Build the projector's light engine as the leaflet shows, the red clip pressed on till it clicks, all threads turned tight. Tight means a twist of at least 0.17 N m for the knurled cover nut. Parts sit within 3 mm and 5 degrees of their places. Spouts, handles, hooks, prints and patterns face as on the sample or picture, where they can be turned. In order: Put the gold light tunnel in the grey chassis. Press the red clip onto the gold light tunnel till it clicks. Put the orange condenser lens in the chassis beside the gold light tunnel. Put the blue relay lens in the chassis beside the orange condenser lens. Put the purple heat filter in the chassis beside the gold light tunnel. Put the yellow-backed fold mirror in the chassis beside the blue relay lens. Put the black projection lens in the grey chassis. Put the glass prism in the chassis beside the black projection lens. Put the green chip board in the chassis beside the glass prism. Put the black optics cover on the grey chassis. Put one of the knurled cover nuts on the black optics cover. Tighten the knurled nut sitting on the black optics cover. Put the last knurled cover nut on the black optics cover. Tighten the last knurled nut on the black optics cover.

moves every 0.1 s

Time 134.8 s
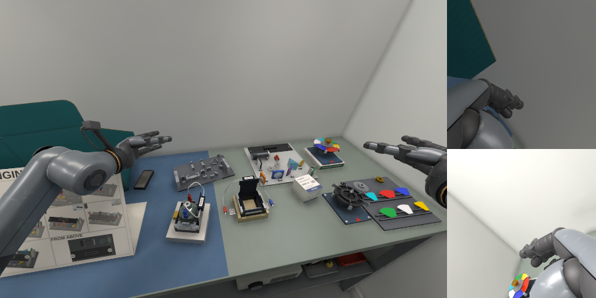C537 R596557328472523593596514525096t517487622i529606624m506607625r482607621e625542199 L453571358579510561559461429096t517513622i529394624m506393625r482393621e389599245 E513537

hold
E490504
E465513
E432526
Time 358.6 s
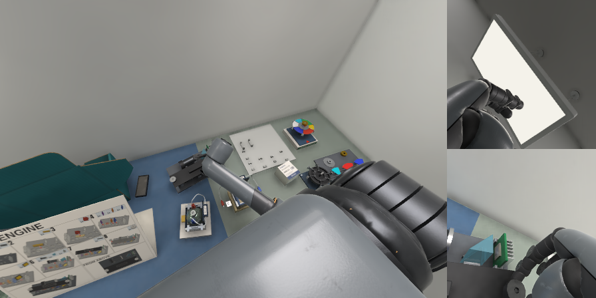C554 R493663357500600500498500600008t516530623i525563624m506545563r486543556e559623271 L398466263539424552587549506096t517513622i529394623m506393625r482393621e398601221 E470554

R499500499500518500500e494500510
R499500499500519500500e493500511
R499500499500519500500e492499512
R499500499500519499500e492499513
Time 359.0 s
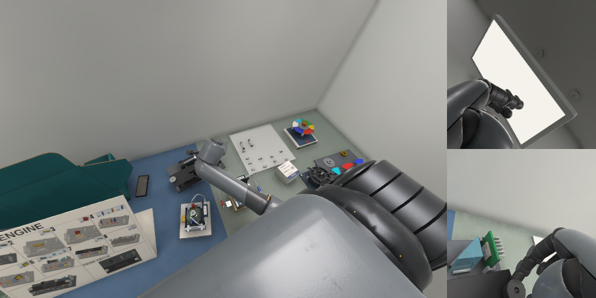C554 R493663357499600500526500597008t515530623i525563624m506545563r486543556e556623275 L398466263539424552587549506096t517513622i529394623m506393625r482393621e398601221 E470554

R499500499500518499500e491499514
R499500500500517500500e492499513
R500500500500511500500
hold
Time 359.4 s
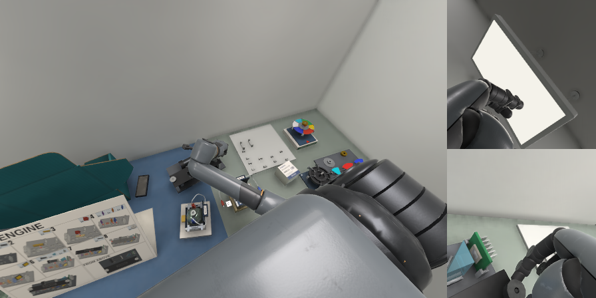C554 R493663356500600500547500588008t515530623i525563624m506545563r486543556e553623280 L398466263539424552587549506096t517513622i529394623m506393625r482393621e398601221 E470554

hold
hold
hold
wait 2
R499500500500508500500e496499507
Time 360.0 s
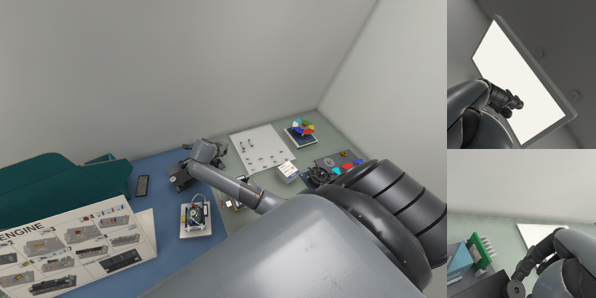C554 R493663356500600500547500588008t515530623i525563624m506545563r486543556e553623280 L398466263539424552587549506096t517513622i529394623m506393625r482393621e398601221 E470554

R499499500500516500500e491498511
R499499500500519500500
R499500500500519500500
R499499499500519500500
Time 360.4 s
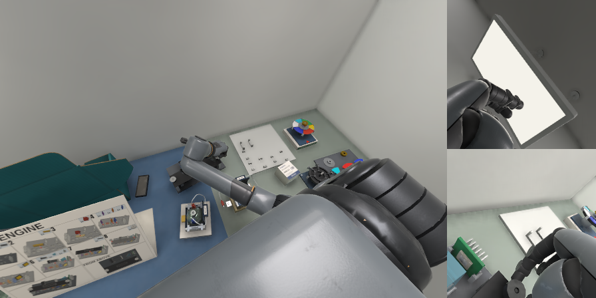C554 R493663356500600500570500571008t515530623i525563624m506545563r486543556e547623283 L398466263539424552587549506096t517513622i529394623m506393625r482393621e399601221 E470554

R499499499500517500500
R500499500500511500500
R500499500
Rt510529489i498472487
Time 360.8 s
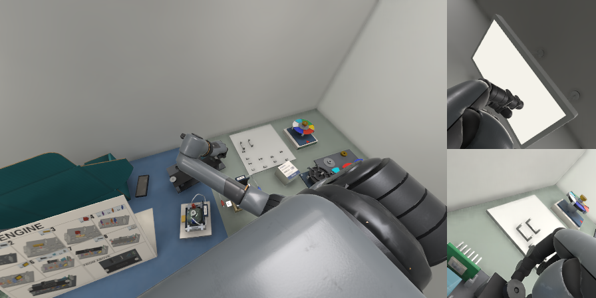C554 R493663356500600500579500561008t515530623i525563624m506545563r486543556e541622283 L398466263539424552587549506096t517513622i529394623m506393625r482393621e399601221 E470554

hold
hold
hold
Rt505515496i499485495
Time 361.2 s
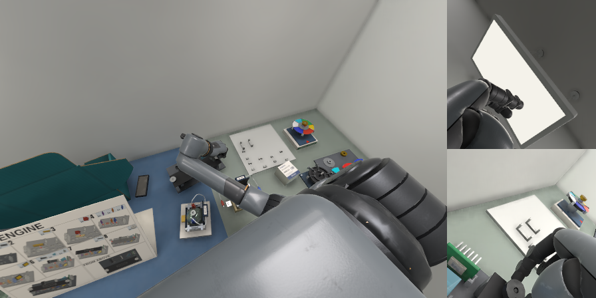C554 R493663356500600500579500561008t517529623i525563624m506545563r486543556e541622283 L398466263539424552587549506096t517513622i529394623m506393625r482393621e398601221 E470554

Rt499500500i500500501
Rt500499500i500501500
Rt500499500i500501500
Rt501499499i500501499
Rt501498500i500502500
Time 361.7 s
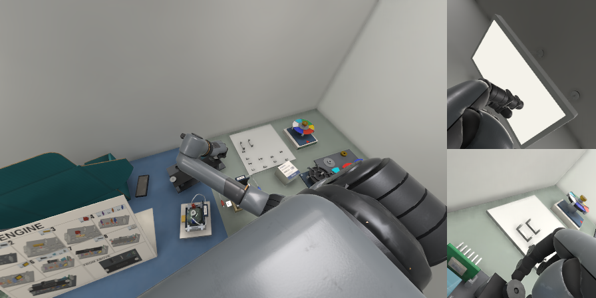C554 R493663356500600500579500561013t516527623i525566625m506545563r486543556e541622283 L398466263539424552587549506096t517513622i529394623m506393625r482393621e399601221 E470554

Rt501497500i500503500
Ri500503500
Rt500497500i500501500m500499505r500498504
Rm500500506r500499505
Rt500499500m500500506r500499505
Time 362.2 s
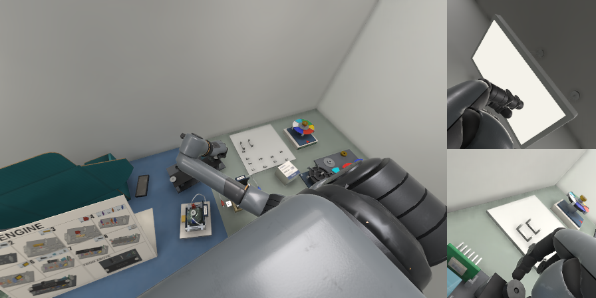C554 R493663356500600500579500561017t516523623i525569625m506544567r487542559e541622283 L398466263539424552587549506096t517513622i529394623m506393625r482393621e399601221 E470554

Rm500500506r500499506
R500500499i500501500m500500505r500499505
R499499497m500499504r500499504
R499499495m500499503
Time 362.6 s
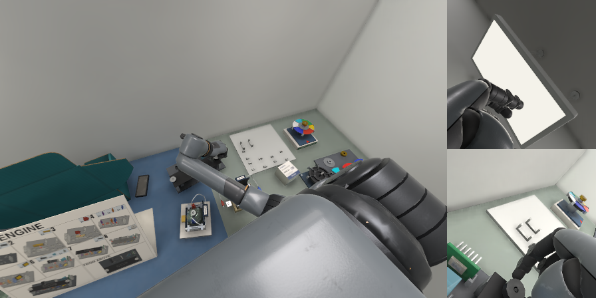C554 R493663356500600500579500561017t516523623i526569625m506544573r487541565e541622282 L398466263539424552587549506096t517513622i529394623m506393625r482393621e399601221 E470554

R499499494501500500500r500500501
R499499494m500500501r500500501
R500499493
R500499493i500497500
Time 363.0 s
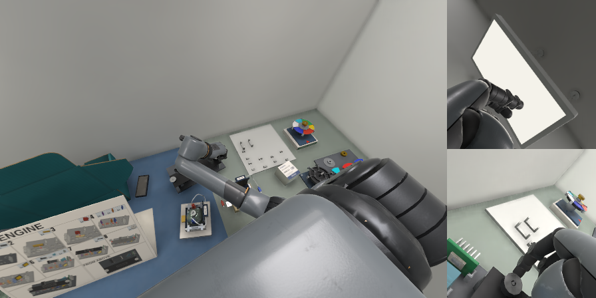C554 R493663353500600501579500561019t516523623i526573625m506544575r487540567e542623281 L398466263539424552587549506096t517513622i529394623m506393625r482393621e399601221 E470554

R500499492i500495499
R499500492i499494499
R498500492i499492499e502500499
R498500492i499491499
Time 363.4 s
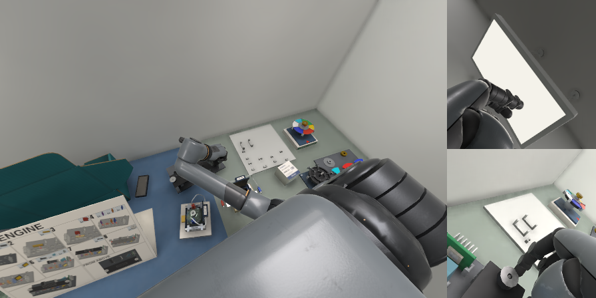C554 R492663351500600501579499561020t516523623i526575626m506544575r487540567e542623279 L398466263539424552587549506096t517513622i529394623m506393625r482393621e398601221 E470554

R497500492i499489498
R495500493i499487498
R493499494
R492499495i499488498
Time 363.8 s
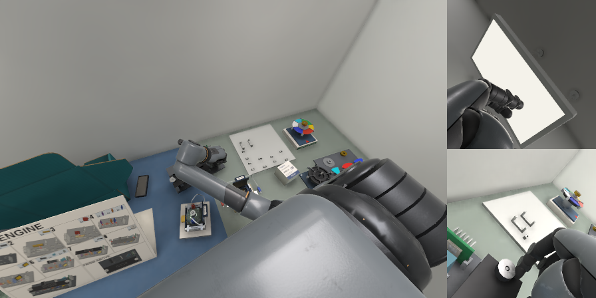C554 R491663349500600501580499561018t516523623i526572626m506544575r487540567e542623279 L398466263539424552587549506096t517513622i529394623m506393625r482393621e398601221 E470554

R492500497
R499500500500500500500i499487497
R500499500500499500500i499487497
Ri499488497
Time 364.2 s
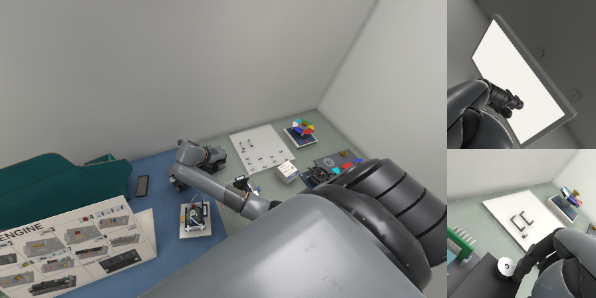C554 R492663348501600501580499560015t516523623i525566624m506544575r487540567e542623278 L398466263539424552587549506096t517513622i529394623m506393625r482393621e398601221 E470554

Ri499493498
Ri500502500
R501501500i501508502 L501500501
R502500499i501509502
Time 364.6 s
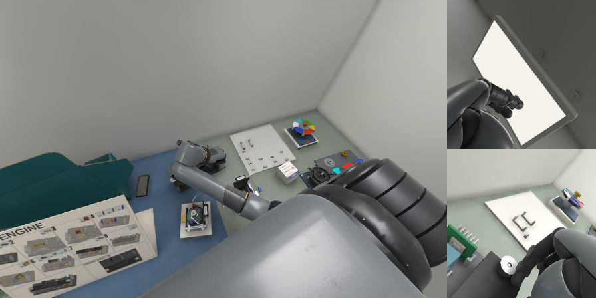C554 R491663348500600501579499561013t516523623i525562623m506544575r487540567e542623278 L398467263539424552587549506096t517513622i529394623m506393625r482393621e399601221 E470554

R504500496i501508502
R506500494i501507501
R508500495499493500500i500503501 L500500501
R511500499499486500500i500500501
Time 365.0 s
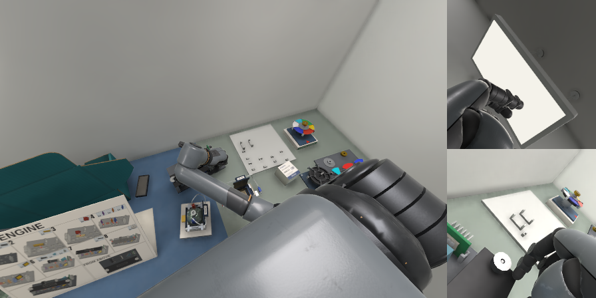C554 R494663346500600500577500564017t516523623i526570625m506544575r487540567e546624276 L398467263539424552587549506096t517513622i529394623m506393625r482393621e399601221 E470554

R512501503500482500500i500499500
R511500506500481500500 L501499499
R508499508500481500500
R506500509500481500500
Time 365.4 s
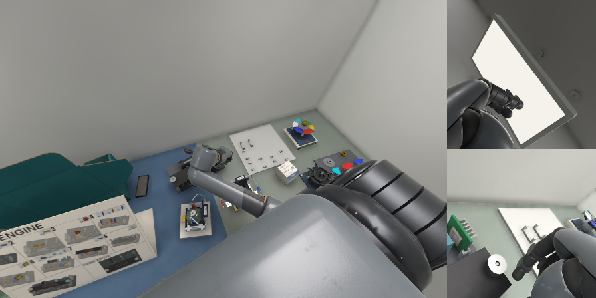C554 R498663348501600500556500583017t516523623i526569625m506544575r487540567e557623276 L398466263539424552587549506096t517513622i529394623m506393625r482393621e398601221 E470554

R504500509500481500500e526494507
R502500509500481501500
R501500510500481501500
R500500509500481500500
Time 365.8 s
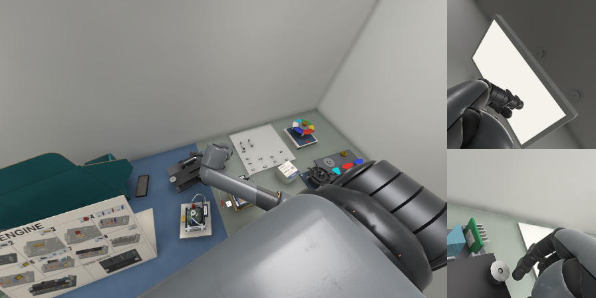C554 R499663352500600500534500594017t516523623i526569625m506544575r487540567e567620279 L398466263539424552587549506096t517513622i529394623m506393625r482393621e399601221 E470554

R499500508500481500500
R497499507500481500500
R497500507500482500500
R496500506500482500500e516490511
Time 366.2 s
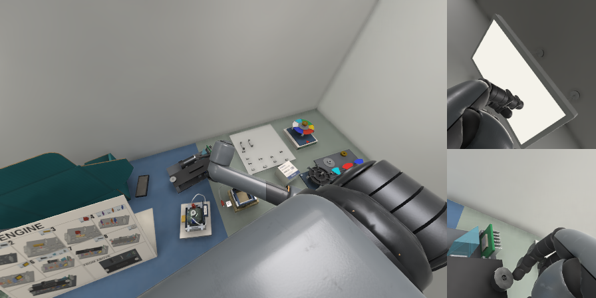C554 R498663356500600500502500600017t516523623i526569625m506544575r487540567e574617283 L398466263539424552587549506096t517513622i529394623m506393625r482393621e399601221 E470554

R495500504500481500500
R495500503500481500500
R494500502500481501500
R491501502500482501500
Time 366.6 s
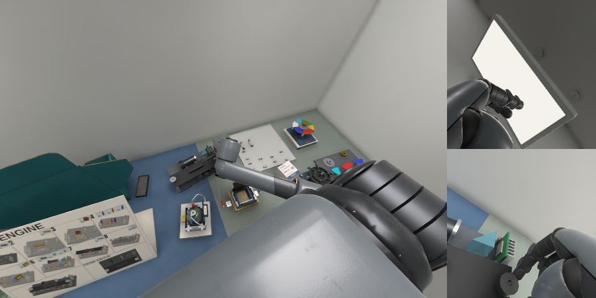C554 R496663357501600500477500597017t516523623i526569625m506544575r487540567e580613288 L398467263539424552587549506096t517513622i529394623m506393625r482393621e399601221 E470554

R493501501500488500500
hold
hold
hold
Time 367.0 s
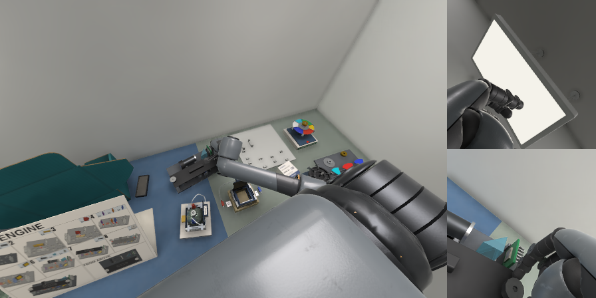C554 R494663357500600501463500593017t516523623i526569625m506544575r487540567e581611290 L398467263539424552587549506096t517513622i529394623m506393625r482393621e399601221 E470554

R499500500499500501500t501501500i500498500
R498501500t501504500i500495500
hold
R499500500t500504500i500495500
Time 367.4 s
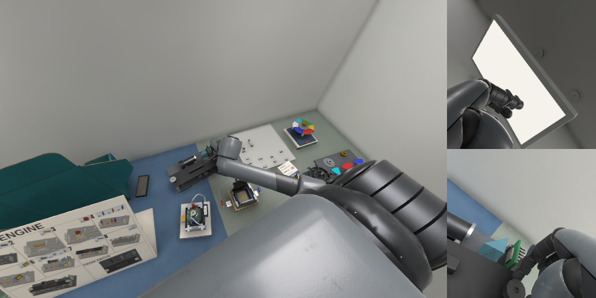C554 R493664357499600500463500593013t517526623i525566625m506544575r487540567e581612290 L398467263539424552587549506096t517513622i529394623m506393625r482393621e399601221 E470554

Rt500501500i500500499
Rt501510498i499489497m500500498r500500499
R500500500500501500500t502521494i498478492m500500497r500500497
R500500500500508500500t503530489i497470487
R500500499500515500500m500500497r500500497
R501500498500518500500t505527491i498474489m500500497r500500497
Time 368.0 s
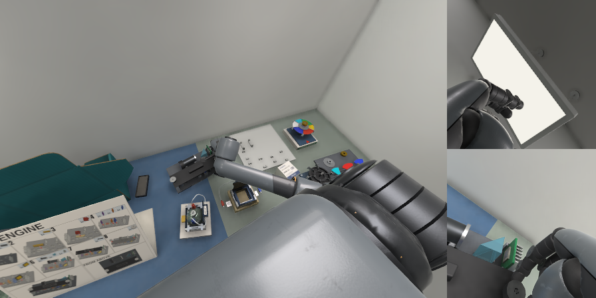C554 R493664357499600500474500597008t513529623i525563624m506544572r487540564e578614288 L398466263539424552587549506096t517513622i529394623m506393625r482393621e399601221 E470554

R500499498500518500500t507521493i498478491m500500497r500500497
R500499499500518499500t508524492i498475489m500500497r500500497e483508497
R501500499500519499500t510527490i498472487m500500497r500500497
R501500499500519500500t510525491i498474488m500500497
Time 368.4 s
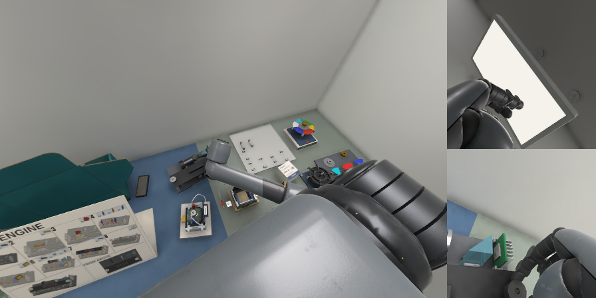C554 R493664357500600500501500600007t512530623i525563624m506544568r487540560e571618285 L398467263539424552587549506096t517513622i529394623m506393625r482393621e399601221 E470554

R501500499500518500500t510527490i498473487m500500497r500501497
R501499498500519500500t511528489i498472487m500500497
R501499498500519499500
R501499499500519499500m500501498r500501499
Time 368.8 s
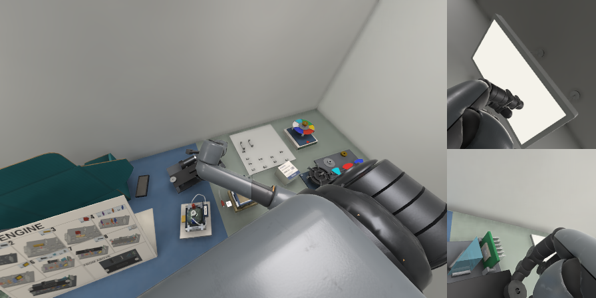C554 R493664356499600500529500596007t512530622i525563624m506544565r487541557e562621283 L398467263539424552587549506096t517513622i529394623m506393625r482393621e399601221 E470554

R501499498500518500500
R501499498500513500500
R501499499500509500500e492501503
R502499498500507500500
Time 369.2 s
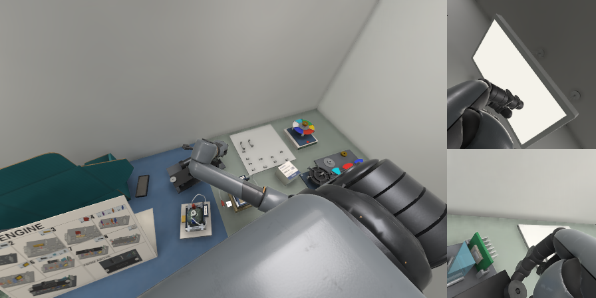C554 R493664356499600500547500588007t512530622i525563624m506545563r487542557e556622283 L398467263539424552587549506096t517513622i529394623m506393625r482393621e399601221 E470554

R502499498500506500500t513527489i498471486r500501500
R501499499500499500500
hold
R501499499t514528489
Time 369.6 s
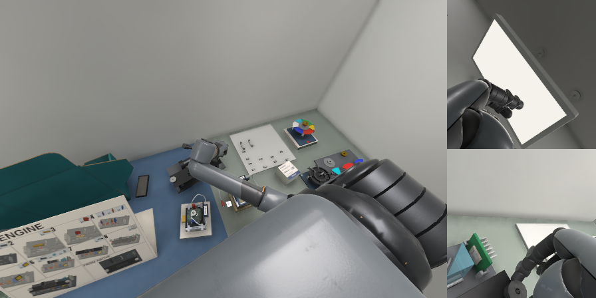C554 R493664356499600500549500587007t512530622i525563624m506545563r486543557e556622283 L398466263539424552587549506096t517513622i529394623m506393625r482393621e399601221 E470554

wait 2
Rt511523492i498476490
Rt505509498i499491497
Rt500499500i500501500
Rt500499500i500501500
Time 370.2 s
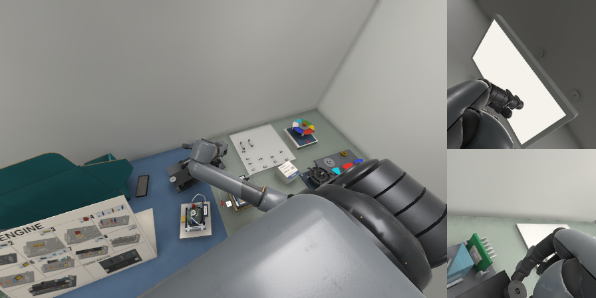C554 R493663356499600500548500588009t512529623i525564625m506545563r486543557e556622283 L398466263539424552587549506096t517513622i529394623m506393625r482393621e399601221 E470554

Rt501498500i500501500
Rt501498500i500501500
Rt501494500i500504500m500500501r500500501
R500500500t502489501i501512500m500499505r500499505
